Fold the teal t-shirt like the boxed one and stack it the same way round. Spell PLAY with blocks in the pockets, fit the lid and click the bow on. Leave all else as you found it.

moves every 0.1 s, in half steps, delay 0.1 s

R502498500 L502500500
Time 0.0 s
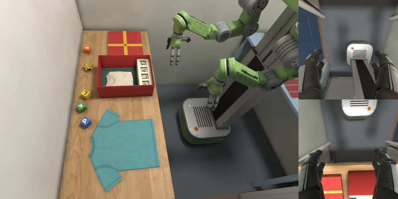C557 R559693464500600500511500401126t518426647i518574647m482574647r482426647e630654481 L603693381500600500489500599126t518574647i518426647m482426647r482574647e675657390

R502494500 L502494500
R502480500e500482500 L502480502e500480500
R502462502e500466500 L502462502e500464500
R502450502e500454500 L502450500e498456500
R502452502e500454500 L502452500e498456500
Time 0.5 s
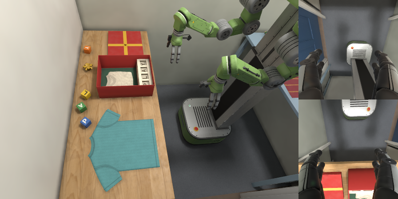C557 R559688464500600500511500401126t518426647i518574647m482574647r482426647e630650481 L603688381500600500489500599126t518574647i518426647m482426647r482574647e675653390

R502460500e500458500 L502460500e500458500
R502474500e500472500 L502474502e502470500
Re500486500
hold
hold
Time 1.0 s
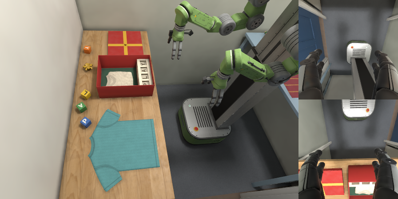C557 R559681464500600500511500401126t518426647i518574647m482574647r482426647e630641481 L603681381500600500489500599126t518574647i518426647m482426647r482574647e675644390

hold
L502498500 B503500504
B510501512
B519502522
B527503531
B534503539
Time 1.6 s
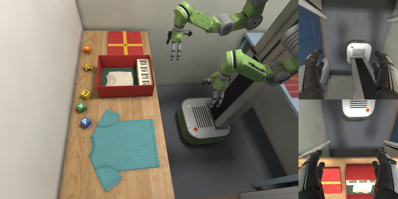C557 R556680460500600500514500401126t518426647i518574647m482574647r482426647e626641479 L603680378500600500486500599126t518574647i518426647m482426647r482574647e673644389

B540504547
B546506554
B551507560
B556507565
B559508569
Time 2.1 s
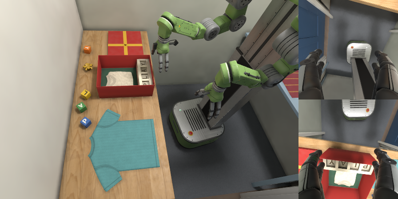C557 R532681432500600500531500405126t518426647i518574647m482574647r482426647e598641463 L593680360500600500469500595126t518574647i518426647m482426647r482574647e661644383

B561509572
B561509573
B561508573
B560508571
B559508569
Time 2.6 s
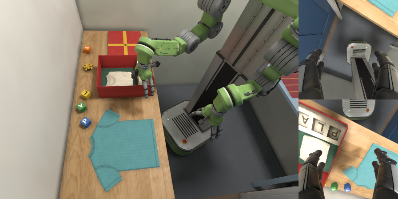C557 R507681378500600500557500418126t518426647i518574647m482574647r482426647e559641424 L585681326500600500443500582126t518574647i518426647m482426647r482574647e643644367

B556508565
B551507560
B545506554
B540504547
B533503539
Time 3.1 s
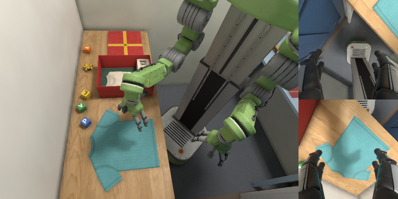C557 R499681337500600500572500431126t518426647i518574647m482574647r482426647e543641396 L586681302500600500428500569126t518574647i518426647m482426647r482574647e636644356

B526503531
B518502522
B511501512
hold
hold
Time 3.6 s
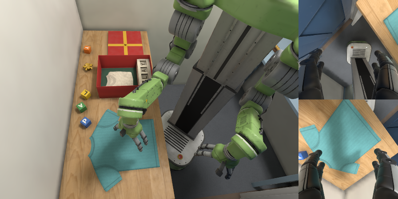C557 R499681316500600500579500439126t518426647i518574647m482574647r482426647e536641380 L589681290500600500421500561126t518574647i518426647m482426647r482574647e633644349

hold
hold
hold
hold
hold
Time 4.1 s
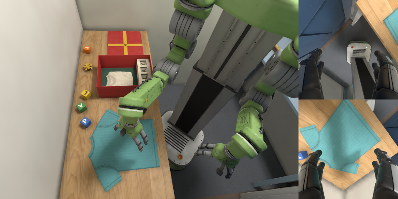C557 R499681316500600500579500439126t518426647i518574647m482574647r482426647e536641379 L589681291500600500421500561126t518574647i518426647m482426647r482574647e633644348

hold
hold
R499498506500502500500 L497498507500496500500i500501500m500501500r500499500
R494498511500506500500t500505502i500492503m500492503r500508503 L492500512500490500500t500494502i500508503m500508503r500492503
R489500516500510500500t500502500i500498500m500498500r500502500 L487500517500482500500t500498500i500502500m500502500r500498500
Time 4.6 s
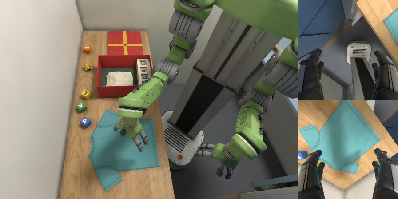C557 R498681317500600500578500438126t518426647i518574647m482574647r482426647e536641380 L589681291500600500420500560126t518574647i518427647m482427647r482573647e633645348

R487500519500514500500t500506502i500491503m500491503r500509503 L483500519500478500500t500494502i500509503m500509503r500491503
R486500523500516500500t500517504i500474505m500474505r500526505 L478500524500474500500t500483504i500527505m500527505r500473505
R484500525500518500500t500502499i500499499m500499499r500501499 L477500529500472500500t500498499i500501499m500501499r500499499
R483502528500518500500t500498498i500504497m500504497r500496497 L475500529500470500500t500502498i500496497m500496497r500504497
R485502527500518500500t500495496i500511495m500511495r500489495 L475500529500470500500t500505496i500489495m500489495r500511495
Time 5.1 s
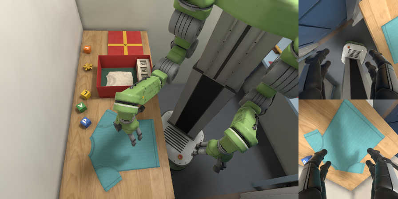C557 R494681322500600500569500428105t518437649i518558651m482558651r482442651e536642383 L583681297500600500409500540104t518563649i518442650m482442650r482558651e634646347

R484502525500518502500t500501498i500503497m500503497r500497497 L475500529500470502500t500499498i500497497m500497497r500503497
R484502525500518502500t500506500i500499499m500499499r500501499 L475500529500470502500t500494499i500502499m500502499r500498499
R484504525500518500500t500507500i500496500m500496500r500504500 L474500527500470500500t500494500i500504500m500504500r500496500
R486504525500518500500t500506500i500496500m500496500r500504500 L476502527500470500500t500494500i500505500m500505500r500495500
R486504523500516500500t500502500i500496500m500496500r500504500 L475502529500470500500t500497500i500505500m500505500r500495500
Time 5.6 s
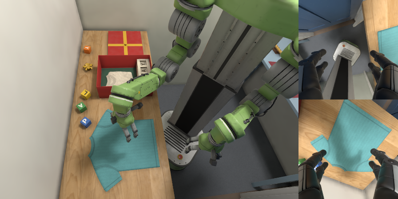C557 R490682328500600500558500418109t518439647i518564647m482564647r482436647e536644385 L577681303500600500401500517108t518561646i518437647m482437647r482563647e634646346

R486502523500518500500t500503500i500494500m500494500r500506500 L475502529500470502500t500496500i500504500m500504500r500496500
R486504523500518500500t500505500i500496500m500496500r500504500 L474500527500470502500t500499500i500505500m500505500r500495500
R486504525500518500500t500504500i500494500m500494500r500506500 L474502527500470500500t500497500i500505500m500505500r500495500
R488506523500518500500t500506500 L475502529500470500500t500493500i500505500m500505500r500495500
R488506523500518502500t500502500i500493500m500493500r500507500 L475502529500470502500t500495500i500505500m500505500r500495500
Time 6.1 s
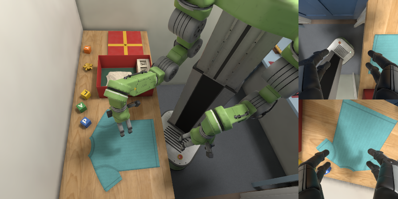C557 R486683334500600500544500410095t518445647i518557647m482557647r482443647e536645387 L570682310501600500401500489096t518556646i518444647m482444647r482556647e633647344

R488506523500518502500t500507500i500496500m500496500r500504500 L475502529500470502500t500493500i500505500m500505500r500495500
R488504523500518500500t500507500i500496500m500496500r500504500 L474502527500472500500t500498500i500505500m500505500r500495500
R489504520500518500500t500507500i500495500m500495500r500505500 L472502527500472500500t500493500i500505500m500505500r500495500
R489506520500518500500t500506500 L472504527502470500500t500493500i500505500m500505500r500495500
R489508520500516500500i500495500m500495500r500505500 L475504529502470502500i500505500m500505500r500495500
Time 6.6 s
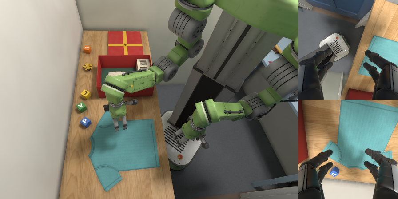C557 R483685339500600500528500404080t518454647i518550647m482550647r482450647e536648389 L563683317501600499407500463081t518548646i518451647m482451647r482549647e630648342

R489506520500516500500t500501500i500495500m500495500r500505500 L472502527500470502500t500501500i500505500m500505500r500495500
R489506520500518500500t500498500i500495500m500495500r500505500 L472504527500470502500t500501500i500505500m500505500r500495500
R489508520500518500500t500501500i500495500m500495500r500505500 L474508527500470500500t500497500i500505500m500505500r500495500
R489510520500516502500t500504500i500495500m500495500r500505500 L475510529500470500500i500504500m500504500r500496500
R491512520502516502500i500495500m500495500r500505500e503504508 L473510529500470500500t500495500i500504500m500504500r500496500
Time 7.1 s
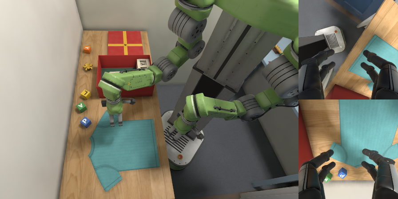C557 R480687344500600499513499401071t518456647i518543647m482543647r482457647e536650391 L555684324501600500421500439069t518544646i518458647m482458647r482542647e625649340

R491512520502518500500t500505500i500496500m500496500r500504500e503498508 L472512527500470502500i500505500m500505500r500495500
R491514520500518500500t500507499i500489499m500489499r500511499e501502506 L472514527500470502500t500488498i500518497m500518497r500482497e487510498
R491516520500516500500t500502500i500498500m500498500r500502500e503506506 L472516527500470502500t500496500i500503500m500503500r500497500
R491514518500516500500t500505499i500493499m500493499r500507499e503506506 L472516527500470500500t500491499i500512498m500512498r500488498e486506501
R493516518500518500500t500501500i500501500m500501500r500499500 L472520527500470500500t500502501i500495501m500495501r500505501
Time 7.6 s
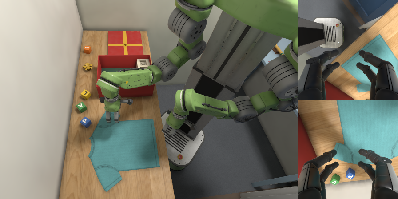C557 R477691349500600500498500400053t518465646i518533646m482533646r482467646e536651392 L547688331500600500440500420046t518533645i518471645m482471645r482529645e619652340

R493516518500518502500t500502500i500499500m500499500r500501500 L470520528500470502500t500500501i500498501m500498501r500502501
R493520518500516500500t500502500i500496500m500496500r500504500 L470522528500470502500i500495501m500495501r500505501
R493518518500516500500t500507499i500489498m500489498r500511498e498506502 L472522527500470502500t500498500i500500501m500500501r500500501e476516502
R493520518500518500500t500501500i500498500m500498500r500502500e501498504 L472522527500470500500t500496499i500506499m500506499r500494499e476510504
R493522518500518502500t500508499i500490498m500490498r500510498e503496504 L472524527500470502500t500498500i500502500m500502500r500498500e476510504
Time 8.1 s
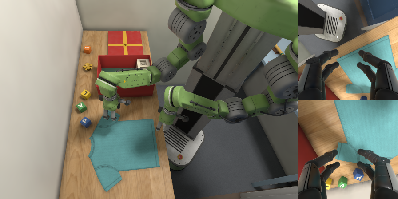C557 R474696353500600500482500402045t518468646i518529646m482529646r482471646e537654393 L539694338501600500464500407049t518533647i518468647m482468647r482532647e612656341

R495522517500516502500t500500501i500503501m500503501r500497501 L473526529500470502500t500496500i500506499m500506499r500494499
R493520518498516502500t500501501i500501501m500501501r500499501 L472526527502470502500t500491498i500512497m500512497r500488497
R493520516498518500500t500499501 L470526528502470502500t500499500i500501500m500501500r500499500
R494522513500518500500t500502500i500500501m500500501r500500501 L470526526500472502500t500495499i500507499m500507499r500493499
R496522513500516500500t500504499i500495499m500495499r500505499 L474524525500474500500t500502501i500495502m500495502r500505502
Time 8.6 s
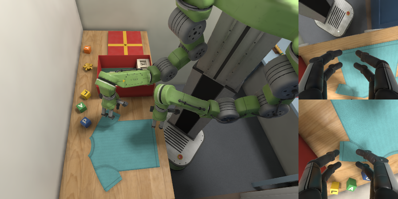C557 R472702358500600500467500406040t518471647i518527646m482527646r482473646e538655395 L531701346500600500491500400030t518524645i518478645m482478645r482522645e605660342

R496518513500514500500t500502500i500499500m500499500r500501500 L478522522500476500500t500502501i500498501m500498501r500502501
R498514511500510500500t500504499i500495499m500495499r500505499 L483518517500480502500t500502501i500496501m500496501r500504501
R501510508500508502500t500500501i500501501m500501501r500499501 L490512514500486502500
R503504504t500499500 L497506507
L500500502
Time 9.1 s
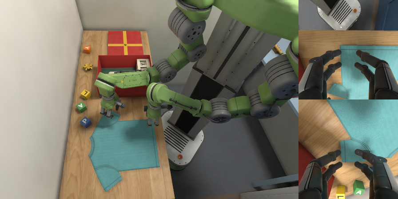C557 R470707361500600500456500410032t518476646i518524646m482524646r482476646e538658396 L525707351501600500511500401036t518527647i518475646m482475646r482525646e599663344

R502498500t500499500
Ri500501500m500501500r500499500
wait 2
R504498501
R504496501 L504498499
hold
